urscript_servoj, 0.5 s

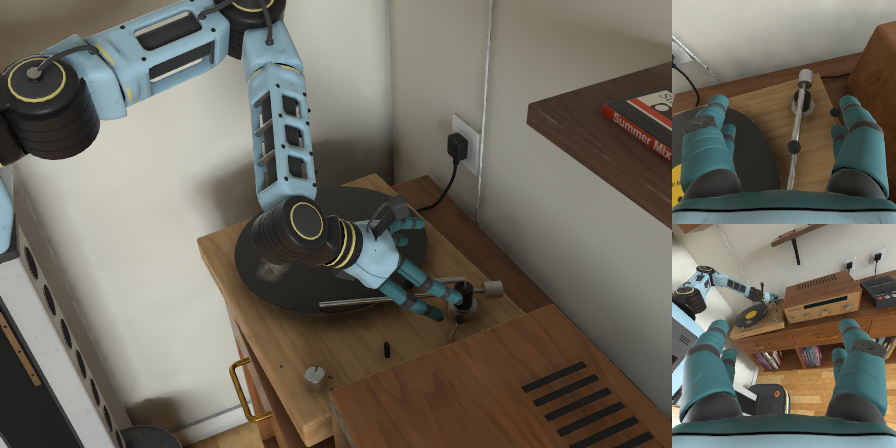R joints 71 31 -36 65 -53 92 -132, 542 -97 424, -17 95 -26, 95 9 -31, 112, tips 19 -66 131, 19 66 131, -19 66 131, -19 -66 131. L joints 64 112 -98 127 -152 85 23, 256 625 144, 0 80 -60, 98 -13 -18, 112, tips 19 66 131, 19 -66 131, -19 -66 131, -19 65 131. Torso joints 681. Camera 837 305 749, -74 26 -62, 39 92 -8
servoj([1.2334, 0.5400, -0.6290, 1.1371, -0.9328, 1.6102, -2.3070]) # right
rq_move(0) # right
set_thumb([0.019, -0.066, 0.131]) # right
set_index([0.019, 0.066, 0.131]) # right
set_middle([-0.019, 0.066, 0.131]) # right
set_ring([-0.019, -0.066, 0.131]) # right
servoj([1.1224, 1.9487, -1.7072, 2.2169, -2.6591, 1.4816, 0.3933]) # left
rq_move(0) # left
set_thumb([0.019, 0.066, 0.131]) # left
set_index([0.019, -0.066, 0.131]) # left
set_middle([-0.019, -0.066, 0.131]) # left
set_ring([-0.019, 0.065, 0.131]) # left
set_torso([0.681])

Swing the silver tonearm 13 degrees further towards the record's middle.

servoj([1.2322, 0.5396, -0.6296, 1.1359, -0.9336, 1.6097, -2.3089]) # right
servoj([1.0840, 2.1224, -1.7198, 2.3897, -2.6976, 1.4705, 0.4192]) # left
set_ring([-0.019, 0.066, 0.131]) # left
